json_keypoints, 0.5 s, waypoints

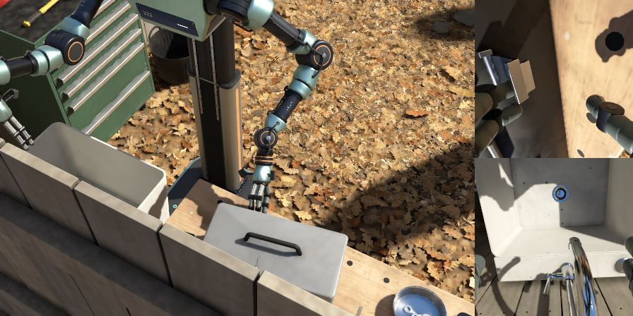R 657 -237 1205, 0 0 -100, 0 100 0, 126, tips 0 -75 146, 12 74 147, -12 74 147. L 378 482 953, 71 31 -64, -68 4 -73, 62, tips 0 39 146, 12 -41 147, -12 -38 147. Camera 1220 936 2376, -54 -34 -77, -50 86 -3
{"right": {"points": [657.1, -237.1, 1325.0, 656.9, -310.3, 1205.1, 656.8, -164.2, 1204.9], "thumb": [0.0, -74.9, 145.6], "index": [11.5, 73.6, 146.7], "middle": [-11.5, 73.6, 146.7]}, "left": {"points": [293.5, 444.7, 1029.5, 350.5, 483.6, 923.1, 406.0, 480.5, 983.2], "thumb": [0.0, 39.4, 145.8], "index": [11.5, -41.2, 146.7], "middle": [-11.5, -38.0, 146.7]}}

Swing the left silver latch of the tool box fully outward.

{"right": {"points": [656.8, -235.9, 1325.4, 656.7, -309.2, 1205.5, 656.6, -163.1, 1205.3]}, "left": {"points": [274.6, 512.5, 1060.3, 334.9, 563.9, 961.7, 387.8, 552.3, 1020.3], "thumb": [0.0, 39.3, 145.9], "index": [11.5, -37.2, 146.8], "middle": [-11.5, -38.3, 146.8]}}
